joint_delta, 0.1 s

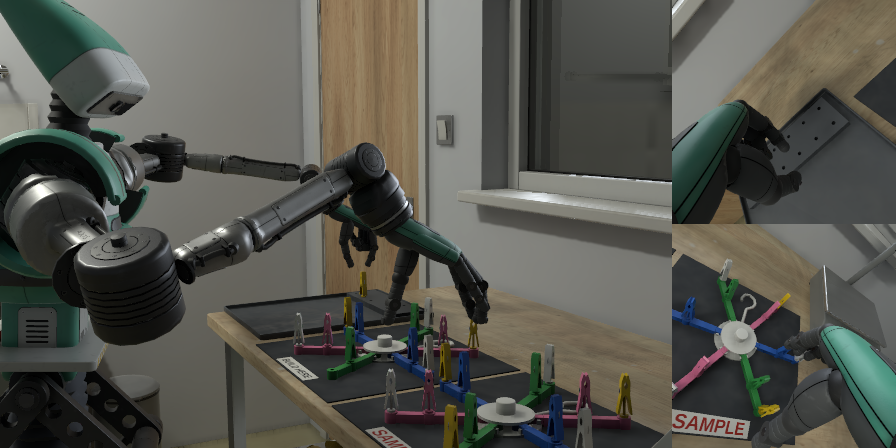R joints 61 65 -45 111 -120 79 -142, 524 -285 187, 0 0 -100, 100 0 0, 96, tips 15 -12 123, 21 106 124, 4 106 125, -13 107 122, -28 104 102. L joints 117 74 -122 83 89 -44 15, 565 475 125, 0 -1 -100, -100 -7 0, 14, tips 15 -27 125, 15 -67 125, 7 -44 74, -10 -40 66, -22 -39 60. Torso joints 302. Base. Camera 248 -1278 441, 15 98 -13, 99 -15 -2

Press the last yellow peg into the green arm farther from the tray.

R501500500500501501500500 L482469495384547512467499t500500500i500500500m500500500r500500500l501500499 B500500500
